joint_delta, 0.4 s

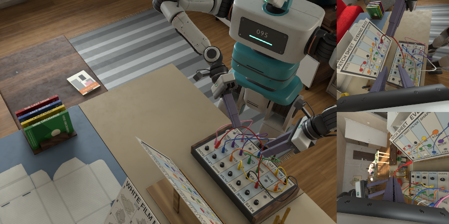R joints 114 22 -111 106 -127 22 -26, 530 131 344, 49 74 -46, -25 -38 -89, 2. L joints 93 61 -76 86 114 -83 -59, 530 261 312, 17 -53 -83, -99 -10 -14, 38. Torso joints 382. Base. Camera 1320 452 1325, -53 -41 -75, -62 79 0

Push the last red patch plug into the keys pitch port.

R500500500500500499500498 L476439527456505517346507 B500500500
